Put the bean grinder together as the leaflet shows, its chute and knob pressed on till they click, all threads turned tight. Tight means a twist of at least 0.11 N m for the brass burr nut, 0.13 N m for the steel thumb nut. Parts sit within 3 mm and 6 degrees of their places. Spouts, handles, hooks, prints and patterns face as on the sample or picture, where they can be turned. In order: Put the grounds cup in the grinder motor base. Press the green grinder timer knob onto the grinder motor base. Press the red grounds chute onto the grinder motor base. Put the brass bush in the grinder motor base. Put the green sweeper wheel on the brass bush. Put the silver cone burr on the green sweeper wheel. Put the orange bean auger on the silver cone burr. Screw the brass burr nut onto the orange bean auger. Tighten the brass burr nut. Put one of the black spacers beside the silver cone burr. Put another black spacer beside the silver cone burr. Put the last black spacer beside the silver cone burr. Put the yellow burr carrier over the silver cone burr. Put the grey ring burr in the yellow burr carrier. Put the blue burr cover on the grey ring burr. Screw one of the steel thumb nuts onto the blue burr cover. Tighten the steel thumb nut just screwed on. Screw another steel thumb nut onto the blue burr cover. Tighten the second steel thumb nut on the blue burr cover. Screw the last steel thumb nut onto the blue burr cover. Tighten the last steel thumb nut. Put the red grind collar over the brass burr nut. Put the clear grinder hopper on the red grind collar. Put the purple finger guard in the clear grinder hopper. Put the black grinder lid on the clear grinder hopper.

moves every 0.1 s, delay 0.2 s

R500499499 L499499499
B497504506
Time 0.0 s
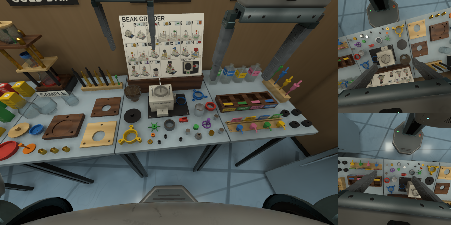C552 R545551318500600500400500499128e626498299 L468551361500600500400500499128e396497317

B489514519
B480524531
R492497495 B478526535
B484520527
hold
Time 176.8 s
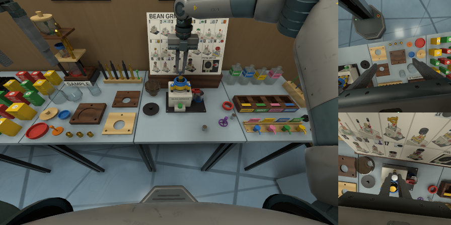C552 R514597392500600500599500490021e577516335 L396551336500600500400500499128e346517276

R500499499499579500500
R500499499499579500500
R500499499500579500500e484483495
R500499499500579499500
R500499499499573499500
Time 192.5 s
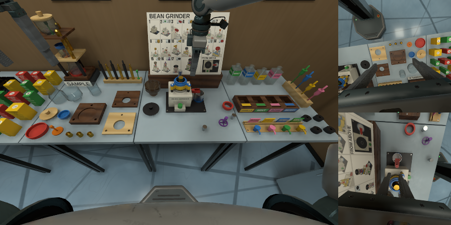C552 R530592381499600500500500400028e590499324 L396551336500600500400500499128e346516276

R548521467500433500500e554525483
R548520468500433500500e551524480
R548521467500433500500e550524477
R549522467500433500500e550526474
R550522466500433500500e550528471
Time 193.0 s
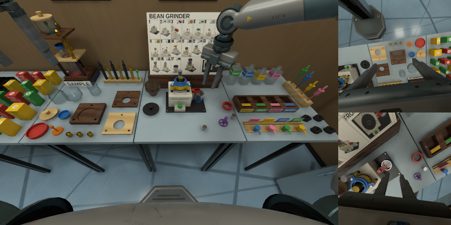C552 R550601368499600500580500440037e614508317 L396551336500600500400500499128e346517276

R552523465500434500500e549528467
R553524463500437500500
R551527464500444500500
R546529468500453500500
R534528476500469500500e528532475
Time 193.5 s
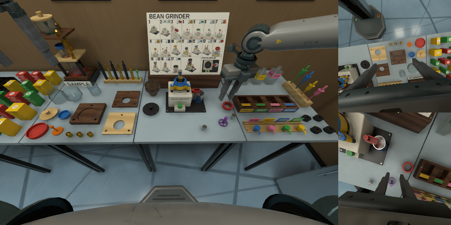C552 R572611353499600500594501535037e639521300 L396551336500600500400500499128e346517276

R522524484e518527485
R511516492e509518494
Re503509499
hold
hold
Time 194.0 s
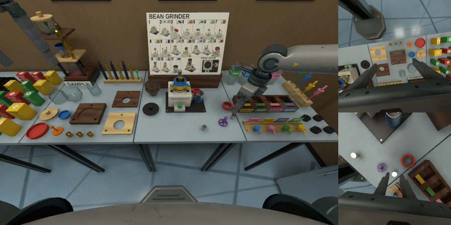C552 R583621346499600500576501565037e647530293 L396551336500600500400500499128e346517276

hold
R500505498
R500512498500500499500
R500520498
R500524498
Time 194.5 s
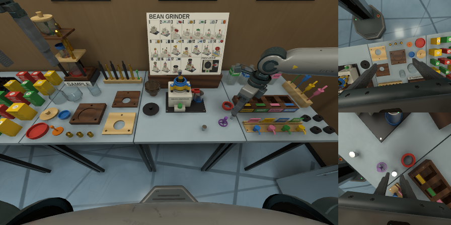C552 R583622345499600500576501565037e647531293 L396551336500600500400500499128e346517276

R500523498
R500518499
hold
hold
R500501499
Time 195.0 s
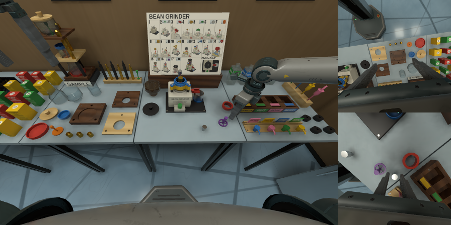C552 R583631345500600499576500565037e646535295 L396551336500600500400500499128e346517276

hold
R500500499501500500481
hold
R500499499
hold
hold
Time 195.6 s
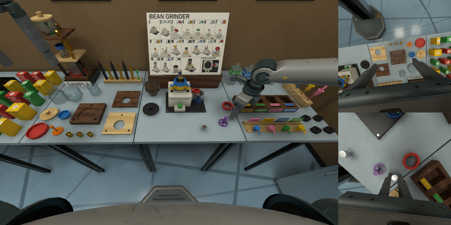C552 R583632345500600500576500565021e646536295 L396551336500600500400500499128e346517276

R500499499500500500496
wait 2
R500492499
R498483500
R492468503500497500500e493482504
R483457507500492500500
R473454512500475500500
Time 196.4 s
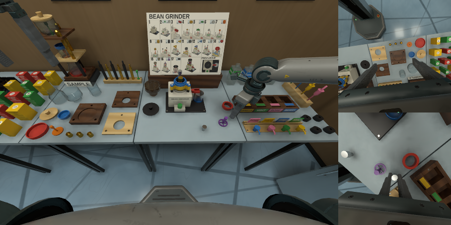C552 R583628345500600500576500565021e646534295 L396551336500600500400500499128e346517276

R464458516500458500500
R459465519500444500500
R457471520500438500500e465484534
R458475519500435500500e466487532
R459477518500435500500e467490530
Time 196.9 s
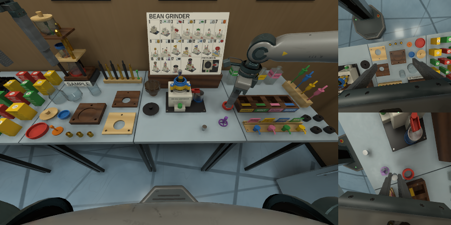C552 R571613351500600500539500592021e640526301 L396551336500600500400500499128e346517276

R461479517500434500500e468493528
R462480517500434500500e468495527
R463480517500434500500e469496525
R463479517500435500500e468497524
R462479517500435500500e466498524
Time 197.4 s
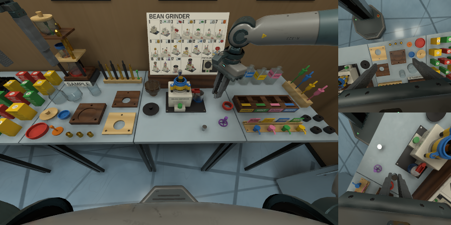C552 R555604359501600500451500587021e627522313 L396551336500600500400500499128e346517276

R461479517500435500500e465499524
R459478518500434500500e462499524
R458477519500435500500e459499524
R458479519500439500500e459500522
R461483518500447500500e461501520
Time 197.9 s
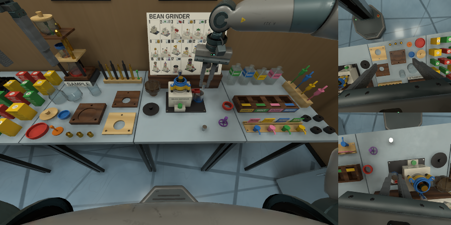C552 R537595367501600500400501505021e611521324 L396551336500600500400500499128e346517276

R469490514500463501500
R478496510
R488500505
hold
hold
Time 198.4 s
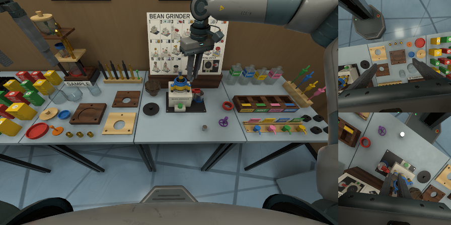C552 R526591373500600500409500458021e600521330 L396551336500600500400500499128e346517276

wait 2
R501503499
R501506499
R501509499
R502509499
R502509499
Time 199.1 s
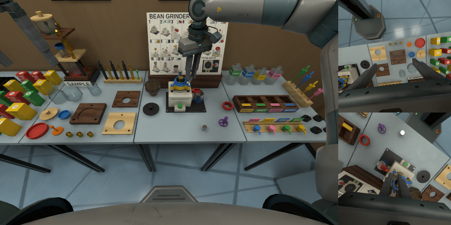C552 R525593373500600500410500457021e599522331 L396551336500600500400500499128e346517276

R502508499
hold
hold
hold
R501501499500519500504
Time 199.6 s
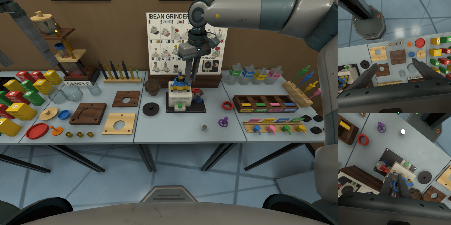C552 R525596373500600500410500457021e599524331 L396551336500600500400500499128e346517276

R501501499500539500500e496494500
R501501499500559500500
R501501499500570500500
R501501499500576500500e495488498
R501501499500578500500
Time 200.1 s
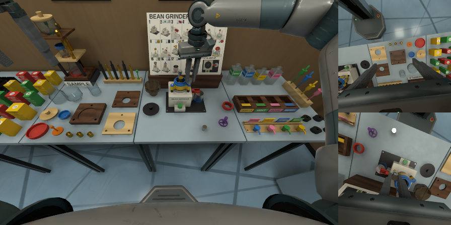C552 R525596374500600500400500498021e598521331 L396551336500600500400500499128e346517276

R501501499500579500500
R501500498500579500500e494485497
R501500498500579500500
R501500498500579500500
R501500498500579500500e491484497
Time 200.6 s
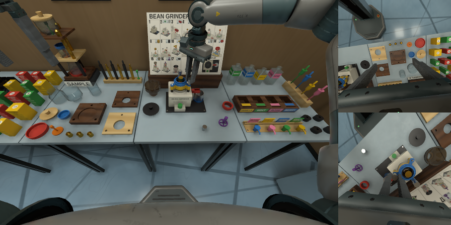C552 R525596374500600500451500587021e597515329 L396551336500600500400500499128e346517276

R501500498500579500500
R500500498500579500500
R500500498500579500500e488481496
R500500498500578500500
R500500498500578500500
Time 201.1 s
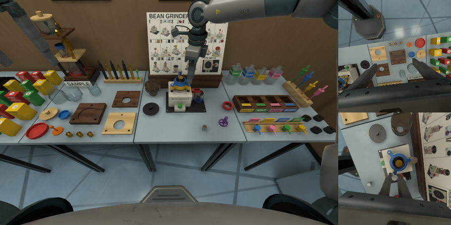C552 R525596373500600500546500589021e595509328 L396551336500600500400500499128e346517276

R500500498500578500500e485480495
R500500498500579500500
R500500498500579500500
R500500498500579500500e480479494
R500500498500579500500
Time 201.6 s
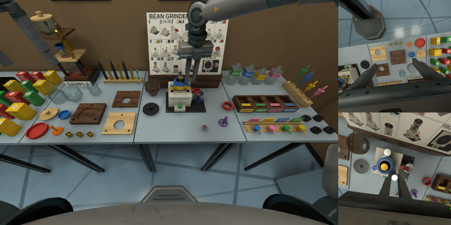C552 R525596373500600500599500490021e589499325 L396551336500600500400500499128e346517276

R500500498500578500500
R500500498500578500500e474477492
R500500499500576500500
R500500499500565500500e482488495
R500500499500551500500e494499500
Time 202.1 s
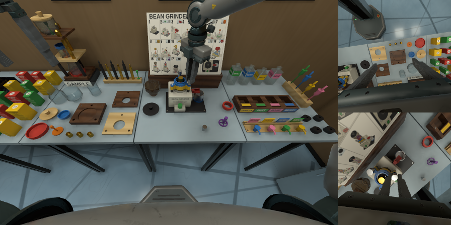C552 R525596373500600500547500412021e582492322 L396551336500600500400500499128e346517276

R500500499500532500500
hold
hold
hold
hold
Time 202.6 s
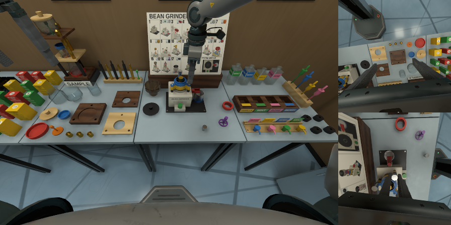C552 R525596374501600500482500402021e579488320 L396551336500600500400500499128e346517276

hold
R500500498500500501510
R500500498500500501507
hold
R501499499
R501499499500489500500e510513507
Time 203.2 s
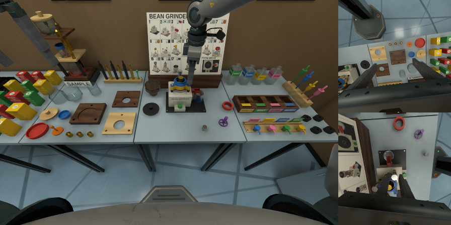C552 R525596373500600500481500402028e579488320 L396551336500600500400500499128e346517276

R501499499500471500500e525529513
R502499499500452500500e531537516
R503499500500439500500
R503499500501431500500
R501499499501427500500
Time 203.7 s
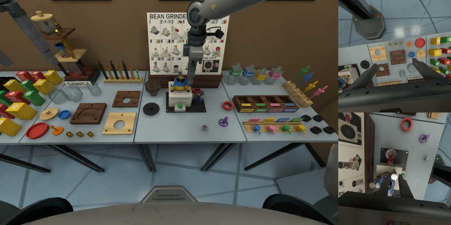C552 R525596373500600500505500400028e585494323 L396551336500600500400500499128e346517276

R500499499500425500500
R501499499500425500500
R501500499500425500500
R502499499500425500500e508520506
R501499499500424500500
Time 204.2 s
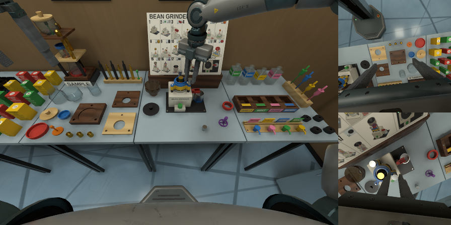C552 R525596373500600500591500459028e593507327 L396551336500600500400500499128e346517276

R501499499500424500500
R501499499500424500500e505518506
R501500499500425500500
R501499499500425500500
R501500499500425500500
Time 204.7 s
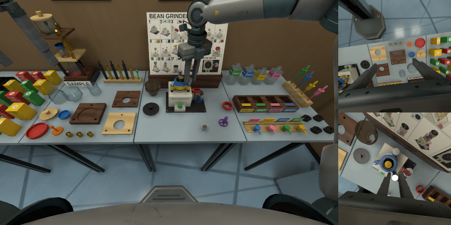C552 R525596373500600500580500559028e596514329 L396551336500600500400500499128e346516276

R501499499500424500500e503516504
R501500499499424500500
R501499499500424500500
R501499499500425500500e501514504
R502499499500425500500
